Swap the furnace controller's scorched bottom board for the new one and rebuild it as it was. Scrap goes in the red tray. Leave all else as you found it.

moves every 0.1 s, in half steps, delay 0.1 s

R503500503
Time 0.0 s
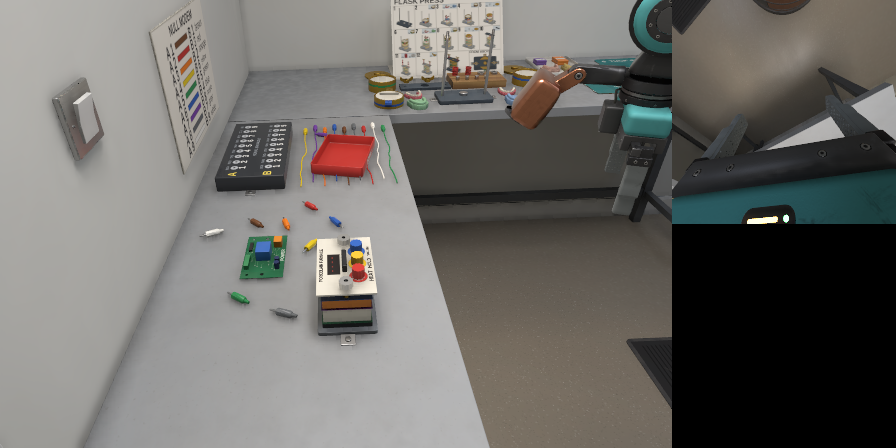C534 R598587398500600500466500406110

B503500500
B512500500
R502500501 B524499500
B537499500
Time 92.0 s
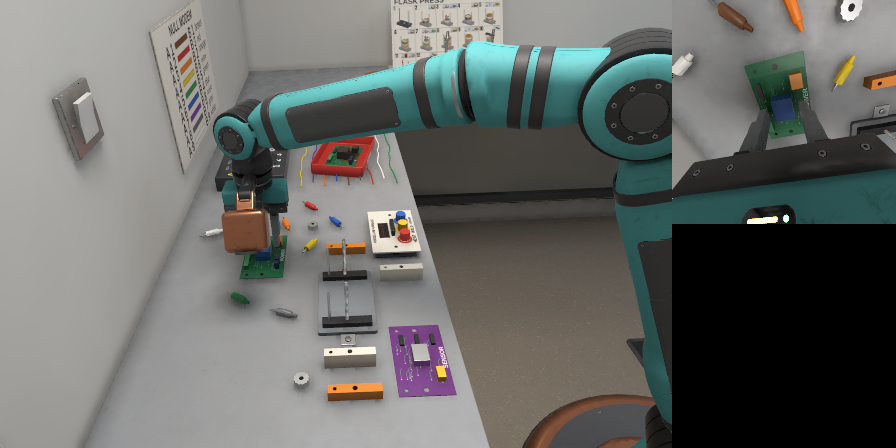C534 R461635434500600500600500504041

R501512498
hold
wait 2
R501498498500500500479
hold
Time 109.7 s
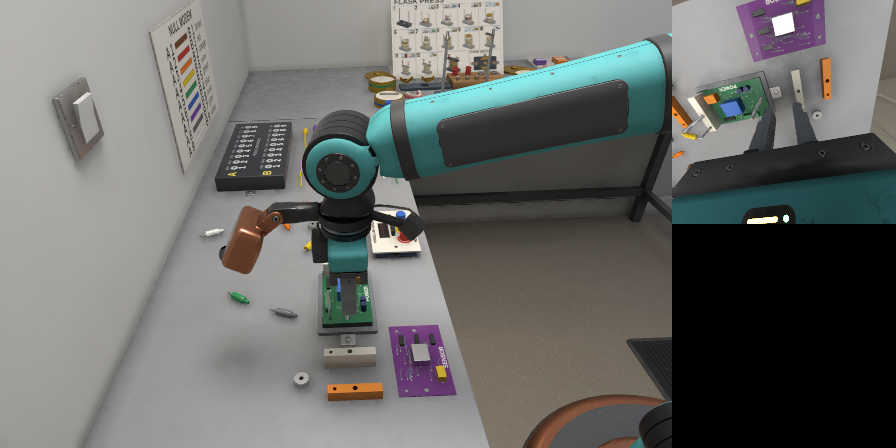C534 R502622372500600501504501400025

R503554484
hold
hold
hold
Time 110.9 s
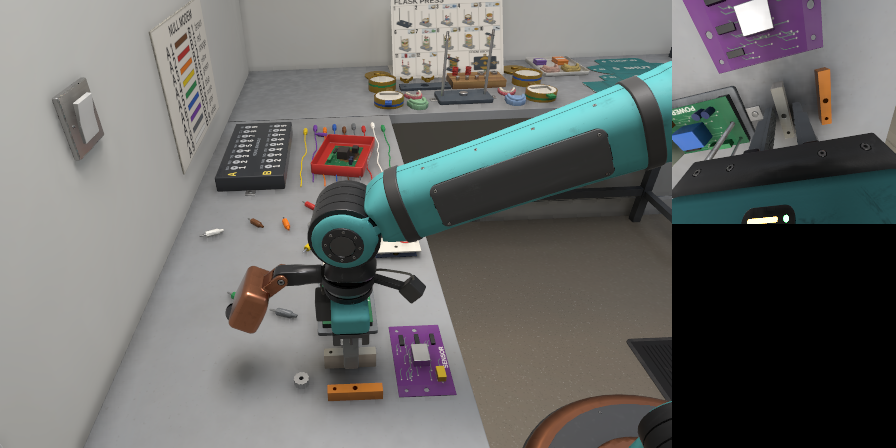C534 R502638369500600500504500400025

hold
hold
R502498501500500500484
hold
hold
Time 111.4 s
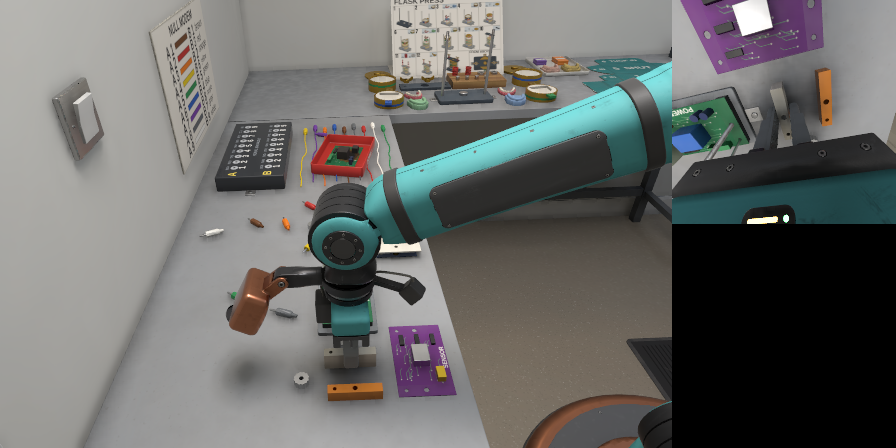C534 R502639369500600500504500400013

hold
R503486500
R503466500
R502438504
R502410510
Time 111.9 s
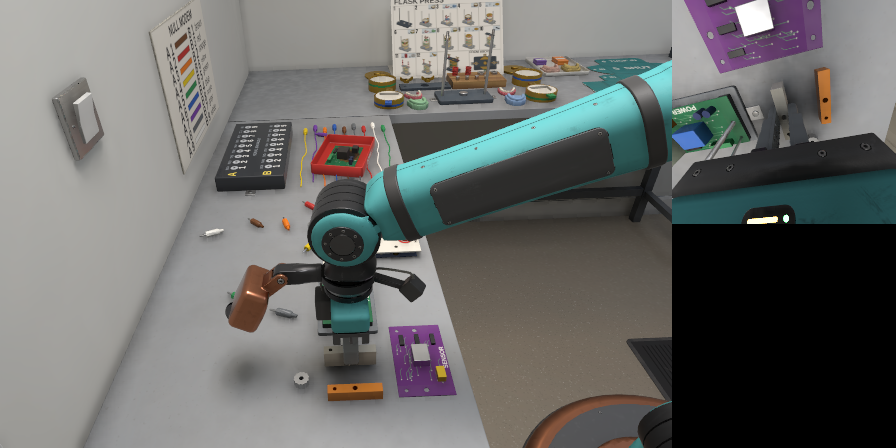C534 R503635369500600500504500400013

R500392524
R499384544
R498392567
R498412585
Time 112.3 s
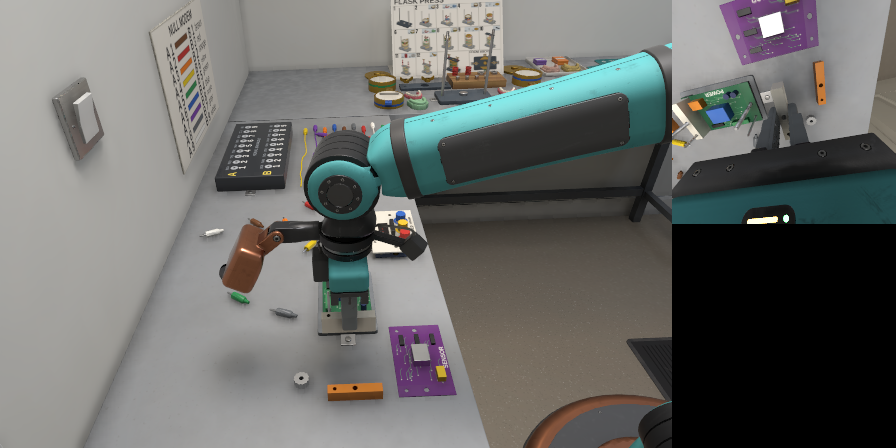C534 R502621373500600500504500400013

R496442587
R497478574
R498500551
hold
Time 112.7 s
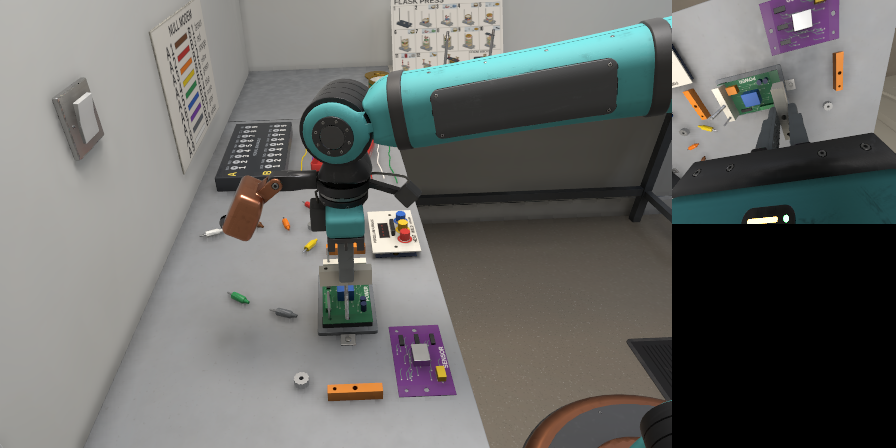C534 R501612386500600500504500400013

hold
hold
R502500501
hold
hold
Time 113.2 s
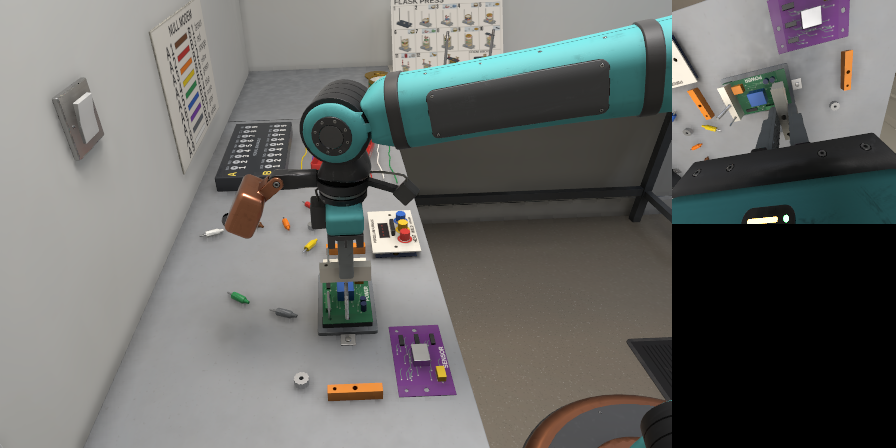C534 R501613387500600500504500400013

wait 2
R503500500
R504502498
R504508498
R504510498
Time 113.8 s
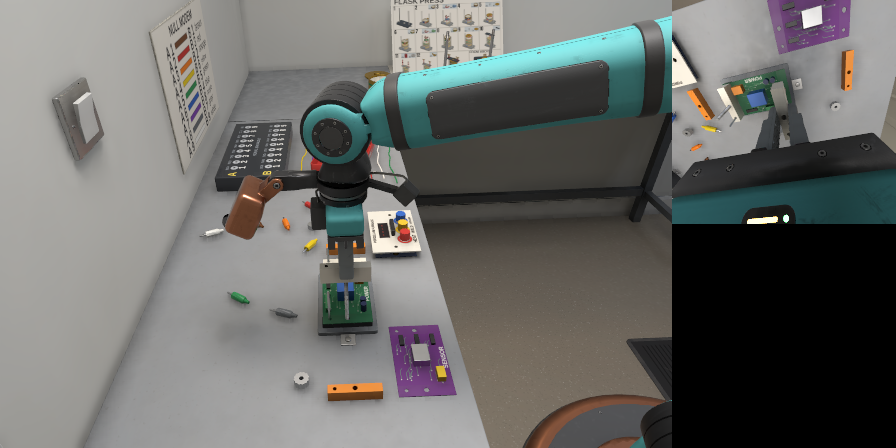C534 R502614387500600500504500400013

R503512500
R500512500
hold
R501504498
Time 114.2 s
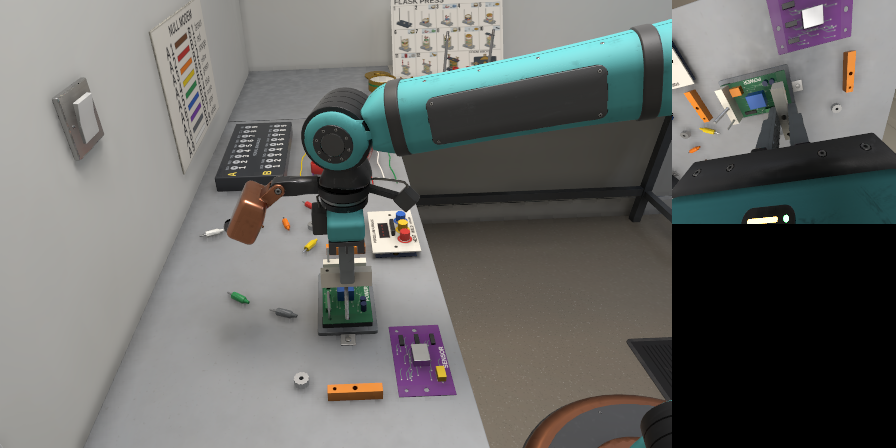C534 R502616387500600500504500400013

R503500500
hold
hold
hold
R503518500
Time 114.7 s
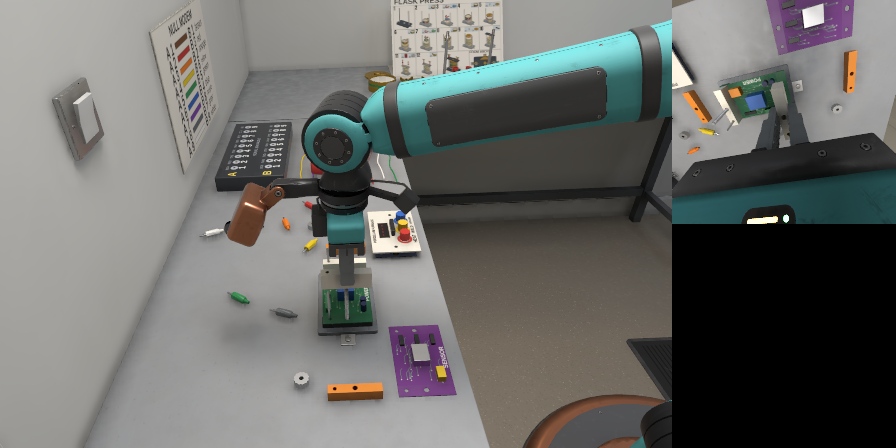C534 R502616387500600500504500400013

R501538498
R501566498
R500582500
R502580501
